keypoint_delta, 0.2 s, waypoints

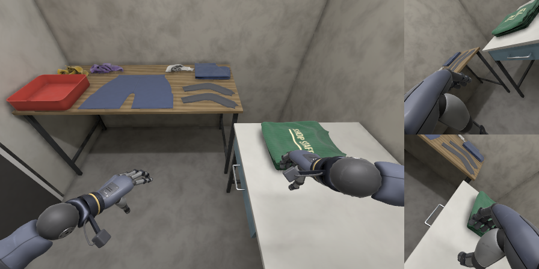R 266 471 292, 0 100 7, 0 -7 100, 56, tips 15 12 124, 21 82 126, 4 82 125, -13 82 121, -28 85 109. L -212 549 270, 20 93 30, -49 36 -79, 96, tips 15 12 123, 22 -105 124, 4 -106 126, -12 -107 121, -28 -103 103. Base. Head 0 45. Camera 1495, 0 71 71, 100 0 0

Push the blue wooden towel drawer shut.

R500500501500500493500501503t500500500i500500500m501500500r500500500l500500500 L490485500495499496491504500t500500500i500499500m500501500r500501501l500500500 B500500500 E499501
